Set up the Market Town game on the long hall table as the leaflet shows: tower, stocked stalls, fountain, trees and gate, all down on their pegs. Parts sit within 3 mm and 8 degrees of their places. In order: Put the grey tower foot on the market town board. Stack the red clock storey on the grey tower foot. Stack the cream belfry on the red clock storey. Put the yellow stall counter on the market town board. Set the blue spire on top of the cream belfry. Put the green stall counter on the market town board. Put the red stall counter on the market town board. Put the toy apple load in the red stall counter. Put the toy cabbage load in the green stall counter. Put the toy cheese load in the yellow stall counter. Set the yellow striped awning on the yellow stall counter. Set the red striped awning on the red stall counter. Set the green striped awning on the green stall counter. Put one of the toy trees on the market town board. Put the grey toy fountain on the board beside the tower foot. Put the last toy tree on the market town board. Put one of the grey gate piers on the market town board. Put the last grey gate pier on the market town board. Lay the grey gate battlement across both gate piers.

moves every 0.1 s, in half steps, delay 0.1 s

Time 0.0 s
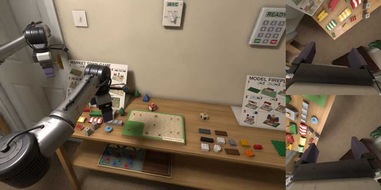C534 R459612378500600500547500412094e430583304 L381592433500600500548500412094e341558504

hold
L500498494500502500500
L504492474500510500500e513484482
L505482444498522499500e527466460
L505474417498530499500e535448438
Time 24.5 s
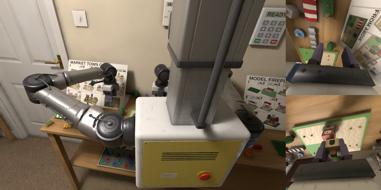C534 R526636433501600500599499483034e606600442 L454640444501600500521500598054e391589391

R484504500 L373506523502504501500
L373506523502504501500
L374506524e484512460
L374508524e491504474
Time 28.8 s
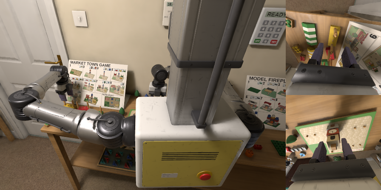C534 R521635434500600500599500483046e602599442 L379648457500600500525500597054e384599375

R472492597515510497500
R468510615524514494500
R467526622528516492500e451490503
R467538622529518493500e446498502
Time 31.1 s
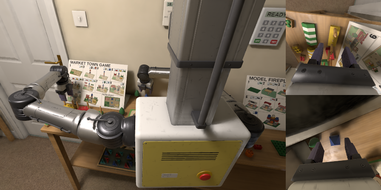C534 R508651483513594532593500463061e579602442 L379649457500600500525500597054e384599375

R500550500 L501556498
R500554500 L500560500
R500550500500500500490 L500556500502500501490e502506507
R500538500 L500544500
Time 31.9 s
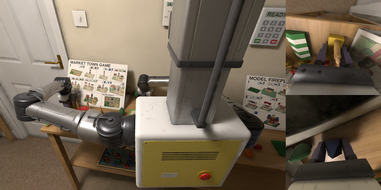C534 R508667483513594531593500462045e579612442 L379667456500600500525500597034e384602377

hold
R500488500
R501470498e507476501 L498502499500500500490
R502442494e512462502
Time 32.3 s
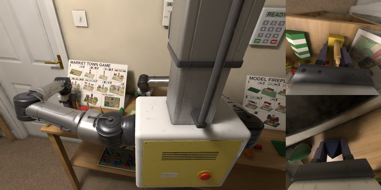C534 R508667483513594531593500462040e579612442 L379667456500600500525500597034e384602377

R504422485500498500500e515454504
R509410465500494500500e530448502
R515408442500490500500e538446501
R521416423500488500500e545450499
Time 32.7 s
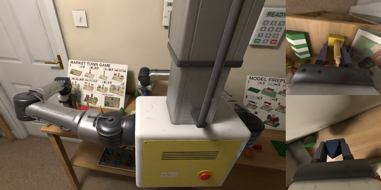C534 R509651479512594532593500465040e582602443 L379667457500600500525500597034e384602377

R524426413498488499500e542452497
R526438404498486499500
R527446400498486499500
R528454396498488499500
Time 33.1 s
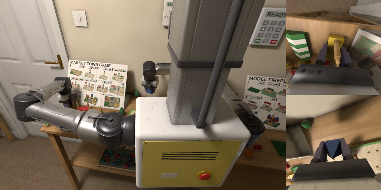C534 R514635461509594534597501474040e592592442 L379667456500600500525500597034e384603377

R528462396497488500500e525468492
R525480409497492500500e518452489
R520494427498496499500e509454489
R512510455
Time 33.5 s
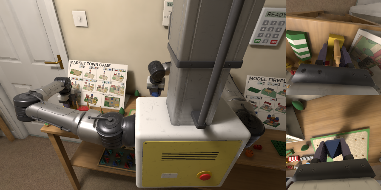C534 R520627440506594534598501482040e598584441 L379667456500600500525500597034e384603377

R504520480
R501518493
hold
hold
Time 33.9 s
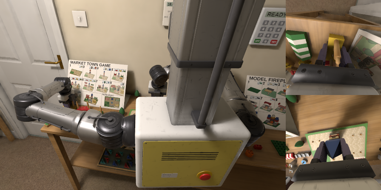C534 R522630434506594534598500483040e598583440 L379667456500600500525500597034e384603377

hold
hold
hold
R502498501
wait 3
R500506500
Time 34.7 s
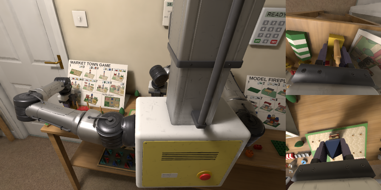C534 R522630434506594533598500483040e598583440 L379667456500600500525500597034e384603377

R500512500
R500516500
R500518500
R500518500
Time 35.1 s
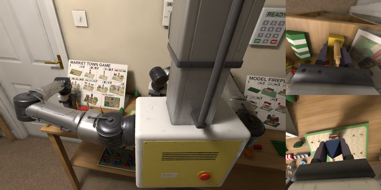C534 R522632434506594534598500482040e598584441 L379667456500600500525500597034e384603377

R500514500
R500508500
R500504500
hold
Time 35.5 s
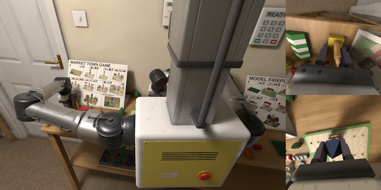C534 R522635434506594533598500483040e597586441 L379667456500600500525500597034e384603377

R498502499
hold
hold
R501502498
R501502498500498500512 L500500500
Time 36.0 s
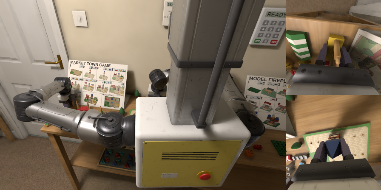C534 R521635434506594534598500483040e597586441 L379667456500600500525500597034e384603377

L500486500
L501464498
R500502500 L507432498
L513406498
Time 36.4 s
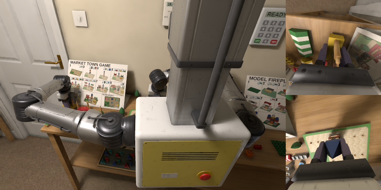C534 R522635434506594534599500483041e597586441 L379662456500600500524500597034e384602376

L526392491
R500498500 L544386485e497472485
R500486500 L563392478500498500500
R500470500 L579404472
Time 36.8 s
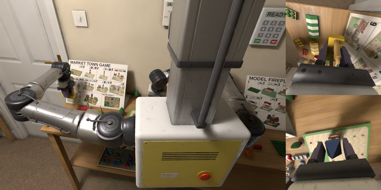C534 R522635434506594534599500483052e597586441 L385641454500600500525500597034e383597373

R504448501 L594422467
R513428498499502502500 L606434464498498499500
R535416493 L615450461
R560418488497500500500e566436469 L619462459e505480510
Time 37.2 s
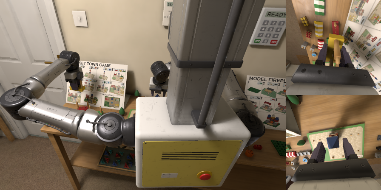C534 R523622434505594533599500483052e599580439 L407622447499600500523500597034e383594371

R584434485494500500500e590436459 L623476457498498499500e508476515
R599454479493500502500e604464458 L626484457
R607474476492500501500 L625492454
R612488477490500499500 L625498454498498499500
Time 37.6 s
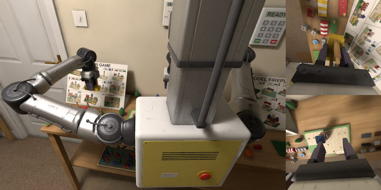C534 R542609430504595530599501483052e617569432 L433617438499600500522500598034e384590374

R612498477489500501500 L626506457
R613504475489500501500 L626510457e533464560
R613510475489500501500 L624516456500498497500e542458565
R612516477489500501500 L624518456e551456572
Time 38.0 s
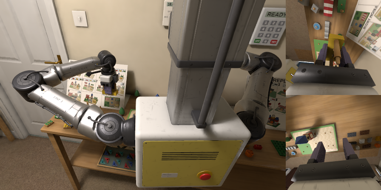C534 R566608425503597523599501483052e642574421 L459618429499600501521500598034e389583384

R612522477489502501500 L624524456498498499500e563456583
R612524477489502501500 L623528457e581456590
R612526477489500501500 L621532456498498499500e593460592
R610528478489500501500 L621534456e608464592
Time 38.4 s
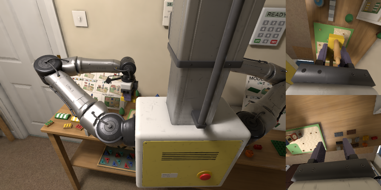C534 R590613420502599515598501483052e665585402 L485623420499600501519500598034e403573401

R609530477489500501500 L621538456498498499500e619470591
R609532477489500501500 L621542456e633480587
R607534476490500499500 L618548456500498497500e642490576
R606536477490500499500 L617552458e649498566
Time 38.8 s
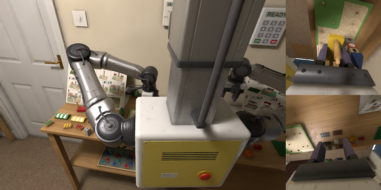C534 R611618416500600508599501483052e680596376 L507630412499600501518500598034e428567421

R606540477492500501500 L614556458e652510556
R605542479494502500500 L610562460498498499500e651522545
R596544479496502499500 L601570462e642536534
R584542485 L587572469e622542523
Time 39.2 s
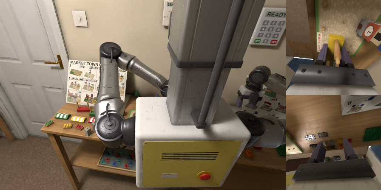C534 R633627411499600501598501483052e684603350 L531642404499600501517499599034e461568433

R562538489498500499500 L561566478e586540516
R536530494 L532552488e550534509
R514518499 L512530495e522518505
hold
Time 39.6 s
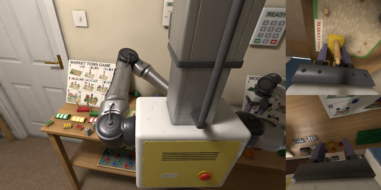C534 R648635408500600500598500483052e684606337 L545656399499600500517500599034e480576436

hold
hold
R500500500
hold
hold
L498500499
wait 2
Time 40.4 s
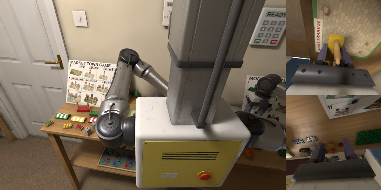C534 R648636408500600500598500482052e683606337 L545657399500600500517500599034e481577437

hold
L500506500
L500512500
L501516498
L501518498
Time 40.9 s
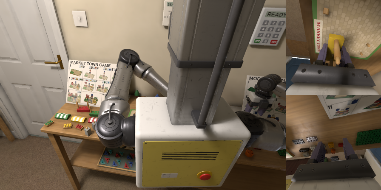C534 R648636409500600500598500482052e683606337 L545658399500600500517500599034e481578437

L500516500
L499512502
L500508500
L500506500
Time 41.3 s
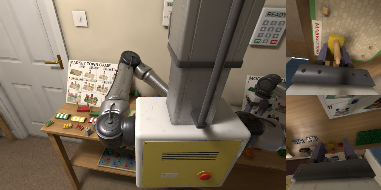C534 R648636409500600500598500482052e683606337 L545661399500600500517500599034e482580437

hold
hold
L500500500
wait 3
L500500500500500500512
hold
hold
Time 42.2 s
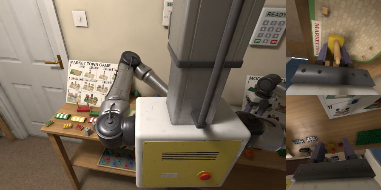C534 R648636409500600500598500482052e683606337 L545662398500600500517500599034e482580437

hold
hold
hold
L500494500
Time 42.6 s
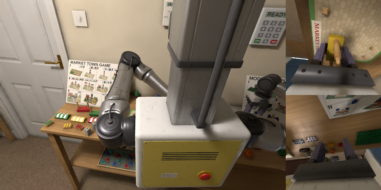C534 R648636409500600500598500482052e683606337 L545662398500600500517500599046e482581437

L500482500
L494462500
L482434506500500500497
L464420514
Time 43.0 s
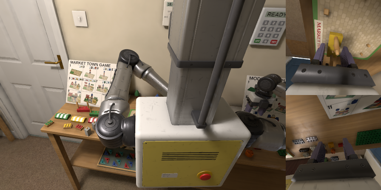C534 R648636408500600500598500482052e683606337 L544656398500600500517500599046e481578437

L433424527
L406438533499498502500
L391454539499496502500e351478468
L384468541500496500500e349492455
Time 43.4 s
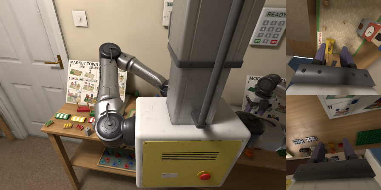C534 R648636409500600500598500482052e683606337 L528641404500600500516500599043e460569433

L381480541500496500500e348508447
L380488542499496502500e354520437
L382496544499496502500e362528427
L380500542500496503500e370536418
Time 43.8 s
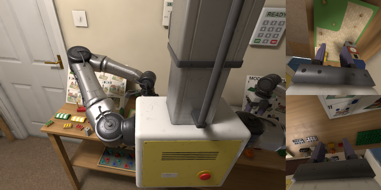C534 R648636409500600500598500482052e683606337 L503636413501600500513500599043e427570422

L380504542502496501500e382542410
L380508542500496500500e394548405
L382510544499496502500e413544408
L380512545500496503500
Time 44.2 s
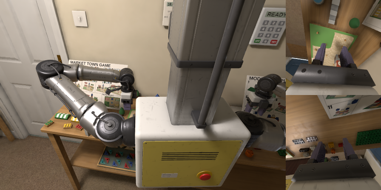C534 R648636408500600500598500482052e683606337 L478637422501600500510500599043e402579402

L379516544502496501500
L380520542502494501500
L380522542
L383524542
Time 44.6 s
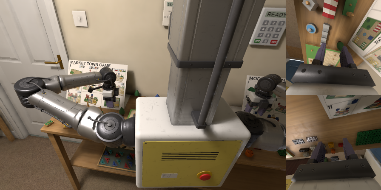C534 R648636408500600500598500482052e683606337 L452640431501600500507500600043e388589383

L387528540499498502500e481524452
L402528535
L430526527
L457524516
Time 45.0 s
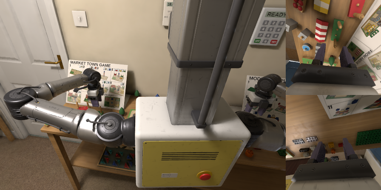C534 R648636409500600500598500482052e683606337 L430646439501600499506500600043e383595373

L481512507
L493504502
hold
hold
L502514501
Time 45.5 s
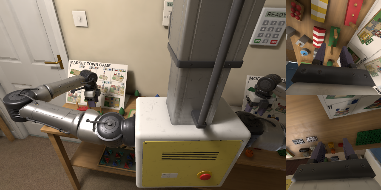C534 R648636408500600500598500482052e683606337 L427648440501600500506500600043e383597371

L503528500
L503544500
L500556500
L500560500
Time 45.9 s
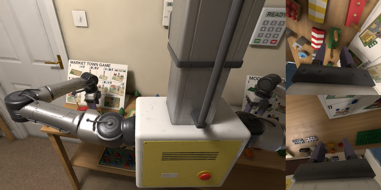C534 R648636409500600500598500482052e683606337 L427653440500600500506500600043e383598372

L500556500502498501500
L500544500
L498530499500500500483
L500516500
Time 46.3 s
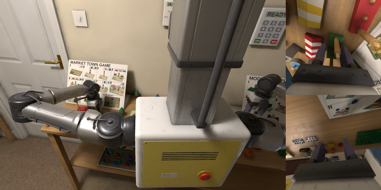C534 R648636409500600500598500482052e683606337 L427665440500600500505500600043e383601374

L500508500
hold
hold
hold
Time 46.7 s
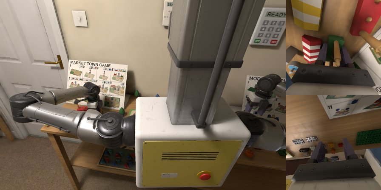C534 R648636409500600500598500482052e683606337 L427667440500600500505500600034e383601374

hold
L503480500
L507458498e501486498
L527430496e502476501
L551412496e507470516
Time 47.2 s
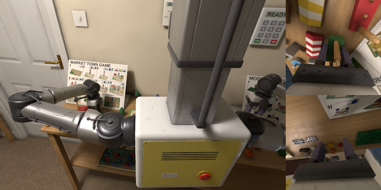C534 R648636409500600500598500482052e683606337 L428661440500600500505500600034e383600373

L572406493e512464529
L587408490500502500500
L597414488
L603418487498504499500
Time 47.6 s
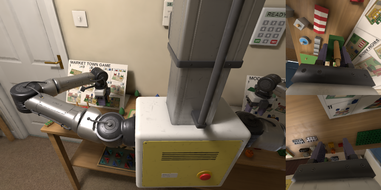C534 R648636408500600500598500482052e683606337 L444641438500600501506499600034e386592379

L605424487498504499500e545440564
L608430487e554434567
L612436485500504500500e562434569
L617440486e572434569
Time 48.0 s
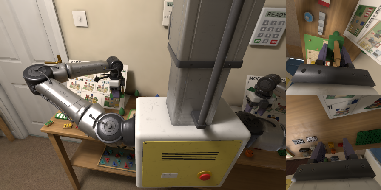C534 R648636409500600500598500482052e683606337 L467625435500600500508500600034e395580392

L619446486498504499500e582436567
L622452486e592438565
L625462486500504497500e600444561
L628470485e605450558
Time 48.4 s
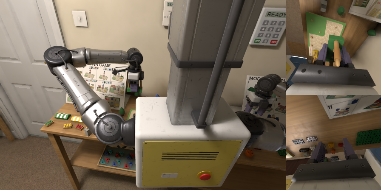C534 R648636409500600500598500482052e683606337 L493614432499600500511500599034e412566407

L628482485500504500500e614460555
L631496485500504500500e622468551
L629518484500504497500e622482548
L625538486e621498546
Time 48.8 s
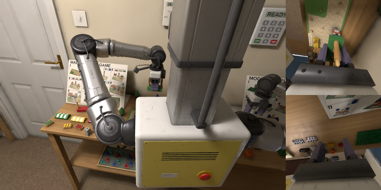C534 R648636409500600500598500482052e683606337 L520611429499600500514500599034e436557419

L610566488500502497500e613516543
L596588489501504498500
L573606491
L555618494
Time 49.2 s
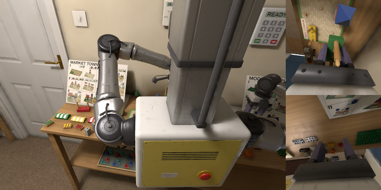C534 R648636409500600500598500482052e683606337 L542626426499600500516500599034e461559428

L534622497498502499500
L521616500e545560525
L511592499
L506562500
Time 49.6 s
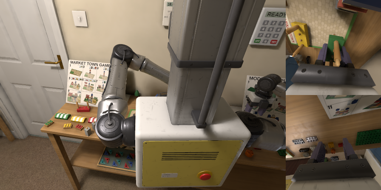C534 R648636409500600500598500482052e683606337 L549651425499600500517501599034e474571435

L500532500
hold
hold
hold
L500506500
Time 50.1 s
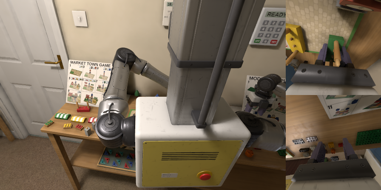C534 R648636409500600500598500482052e683606337 L549657425500600500517500599034e476576437

L500512500
L501518498
L501520498
L500518500
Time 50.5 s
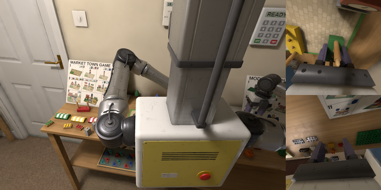C534 R648636409500600500598500482052e683606337 L549659425500600500517500599034e477577437

L498512499
L498508499
L500506500
hold
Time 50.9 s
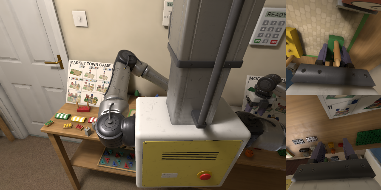C534 R648636409500600500598500482052e683606337 L549662425500600500517500599034e477579437

hold
L500500500
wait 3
L500500500500500500512
hold
hold
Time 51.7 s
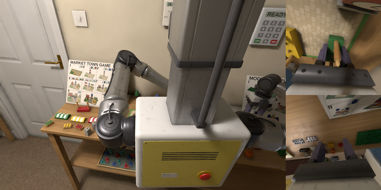C534 R648636409500600500598500482052e683606337 L549662425500600500517500599034e477579437

hold
hold
hold
L500494500500500500508
L500480500
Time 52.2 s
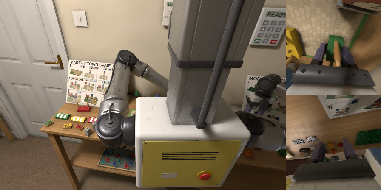C534 R648636409500600500598500482052e683606337 L549662425500600500517500599046e477579437

L499458502
L496430502500496500500
L489406507500490500500
L476388513500478500500
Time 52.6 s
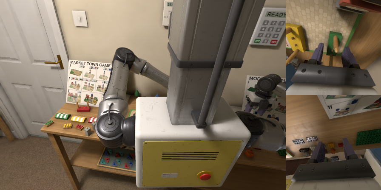C534 R648636409500600500598500482052e683606337 L549653425500600500516500599054e475574436

L459386520500466500500e439432467
L441396529500454500500e427436462
L428410536500442500500e419448460
L418426541500434500500e414458459
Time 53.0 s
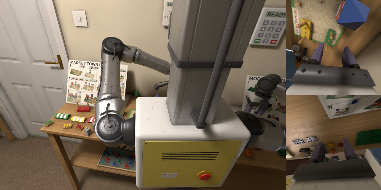C534 R648636409500600500598500482052e683606337 L540630429500600500492500600054e462560429

L414442540499430502500e420468458
L409458539499428502500e423476458
L408470537500426500500e424482456
L404476536500426500500e427488456
